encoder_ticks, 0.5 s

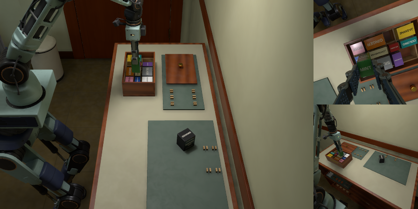R joints -10 34 32 98 -22 55 56, 451 286 199, 0 0 -100, 9 100 0, 31. Torso joints 369. Base. Camera 528 -906 1077, 1 71 -71, 100 -1 1
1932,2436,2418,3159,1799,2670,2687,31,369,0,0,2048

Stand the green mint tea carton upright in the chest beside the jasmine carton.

1793,2509,2415,3067,1769,2696,2760,19,369,0,0,2048
